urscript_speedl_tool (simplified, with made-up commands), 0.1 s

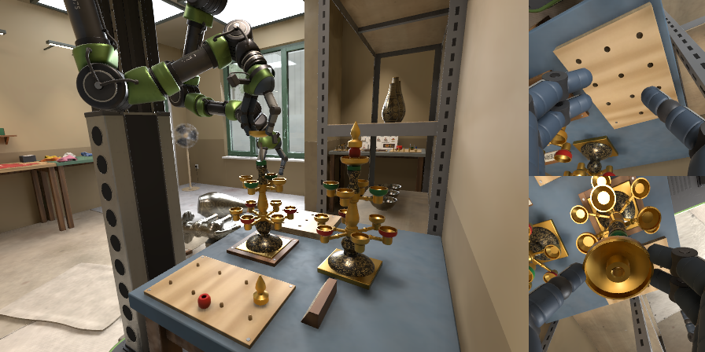R -12 6 656, -1 100 2, -68 -2 73, 49, tips 0 -33 145, 12 32 146, -12 33 146. L 30 165 912, 10 98 -18, 88 0 48, 40, tips 0 29 145, 12 -28 147, -12 -28 146. Base. Camera 333, -1 19 98, 100 3 0

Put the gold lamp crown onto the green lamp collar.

right: speedl(in_tool([0.000, 0.000, 0.000, 0.02, 0.01, -0.02]), a=5)
right: rq_move(185)
right: set_thumb([0.000, 0.000, 0.000])
right: set_index([0.000, 0.000, 0.000])
right: set_middle([0.000, 0.000, 0.000])
left: speedl(in_tool([0.000, 0.000, 0.000, 0.00, 0.00, 0.00]), a=5)
left: rq_move(173)
left: set_thumb([0.000, 0.000, 0.000])
left: set_index([0.000, 0.000, 0.000])
left: set_middle([0.000, 0.000, 0.000])
set_base([0.000, 0.000, 0.00])
